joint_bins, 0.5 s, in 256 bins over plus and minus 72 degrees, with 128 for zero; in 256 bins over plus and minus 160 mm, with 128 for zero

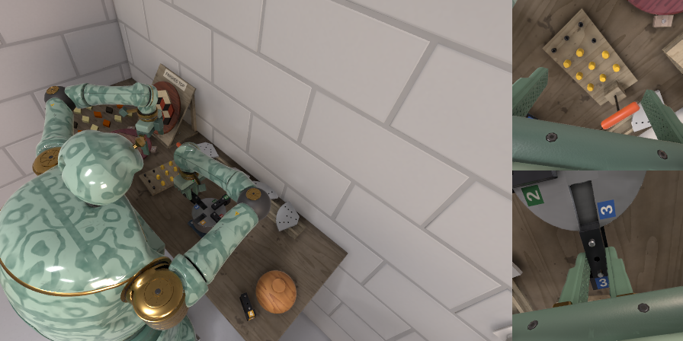R joints 104 -1 -97 96 123 -99 35, 399 79 105, 0 0 -100, -100 -4 0, 20. L joints 106 71 -83 123 141 -124 36, 411 321 192, -1 1 -100, 86 51 0, 110. Torso joints 258. Base. Camera 39 -471 992, 53 40 -75, 69 -72 10

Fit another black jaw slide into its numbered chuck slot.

127 133 129 133 127 126 132 0 127 128 128 128 127 128 128 255 129 128 128 128
